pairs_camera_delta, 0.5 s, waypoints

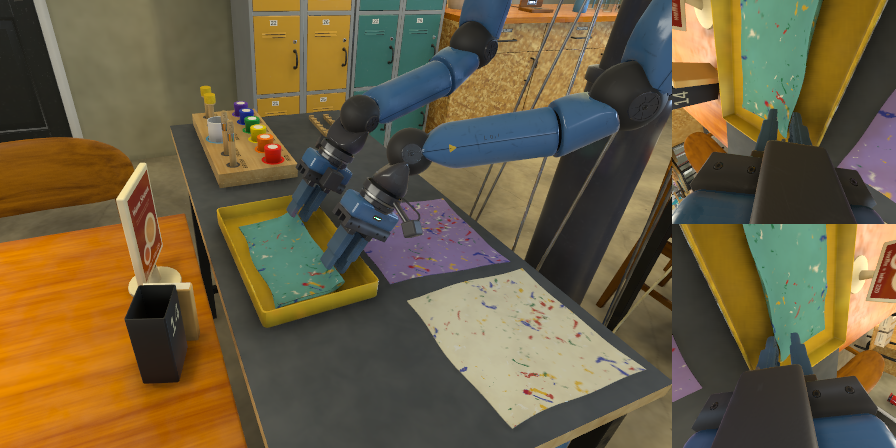R -74 -25 897, -54 81 26, -74 -30 -61, 20. L -1 65 765, -54 81 26, 74 29 61, 20. Base. Camera 509, 5 -84 -54

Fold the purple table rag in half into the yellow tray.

R: position x=+52 y=-51 z=-7 rotation rx=+1.2 ry=+1.8 rz=-2.6 | L: position x=+52 y=-51 z=-7 rotation rx=+1.4 ry=+1.9 rz=-2.7 | base forward=+0 left=+0 turn_left=+0.0
